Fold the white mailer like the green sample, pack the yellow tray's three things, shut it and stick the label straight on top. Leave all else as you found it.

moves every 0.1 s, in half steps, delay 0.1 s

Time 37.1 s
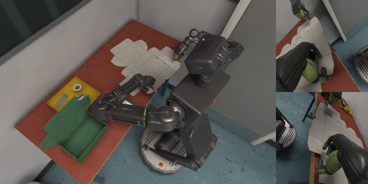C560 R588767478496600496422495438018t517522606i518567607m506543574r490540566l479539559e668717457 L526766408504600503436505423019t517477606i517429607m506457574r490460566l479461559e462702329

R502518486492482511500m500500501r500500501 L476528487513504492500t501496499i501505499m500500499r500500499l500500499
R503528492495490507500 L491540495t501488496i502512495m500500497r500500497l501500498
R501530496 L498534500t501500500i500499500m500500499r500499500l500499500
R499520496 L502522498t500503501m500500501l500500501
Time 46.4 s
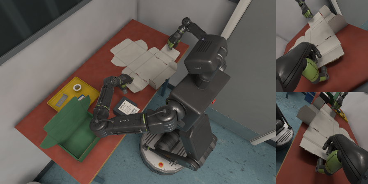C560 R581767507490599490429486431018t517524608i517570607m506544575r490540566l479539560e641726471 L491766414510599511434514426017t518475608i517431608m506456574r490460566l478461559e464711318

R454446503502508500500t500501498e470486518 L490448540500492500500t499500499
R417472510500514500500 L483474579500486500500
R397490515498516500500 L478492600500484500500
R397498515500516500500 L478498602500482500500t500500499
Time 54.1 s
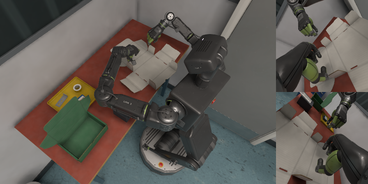C560 R531735485476597500432483429018t517524606i517570607m506544575r490540566l479539560e615726475 L500734454499597524433517428017t517476606i517431608m506456574r490460566l478461559e467695353

R490486485 L502486498
hold
hold
hold
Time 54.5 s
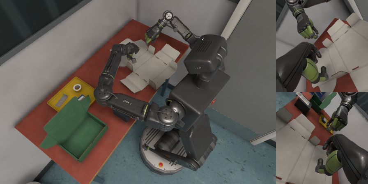C560 R530733484476597500432483429018t517524606i517570607m506544575r490540566l479539560e613726476 L500732454499597524433517428017t517476606i517431608m506456574r490460566l478461559e467693353

hold
L497500496
L497500496
hold
hold
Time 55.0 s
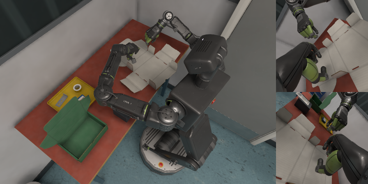C560 R530734484476597500432483429018t517524606i517570607m506544575r490540566l479539560e613726476 L500733454499597524433517428017t517476606i517431608m506456574r490460566l478461559e467694353

B497498495
B490491480
B480483463
B474477451
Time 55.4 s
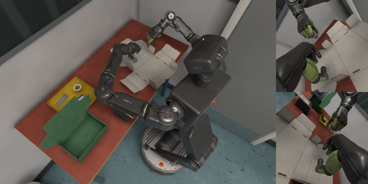C560 R536734485477597501429484432018t517524606i517570607m506544575r490540566l479539560e618726475 L505733456501597524430518431017t517476606i517431608m506456574r490460566l478461559e469694355

B473477451
L508496499 B479481461
B489490480
hold
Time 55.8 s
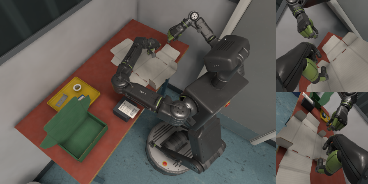C560 R572733490475597504421482442018t517524606i517570607m506544575r490540566l479539560e649726468 L537732465502597524421516441017t517476606i517431608m506456574r490460566l478461559e484693370

hold
hold
hold
hold
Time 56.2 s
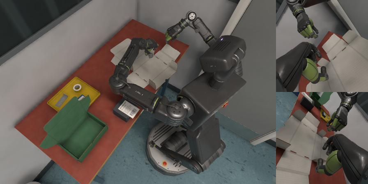C560 R566734490477597504421483441018t517524606i517570607m506544575r490540566l479539560e649726468 L531733465504597524422518440017t517476606i517431608m506456574r490460566l478461559e484694371

hold
hold
hold
hold
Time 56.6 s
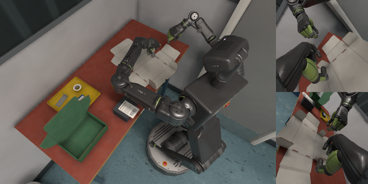C560 R569734490476597504421483441018t517524606i517570607m506544575r490540566l479539560e650726468 L534733465503597524421517440017t517476606i517431608m506456574r490460566l478461559e485694371

hold
Le502518502
Le505536503
Le509548509
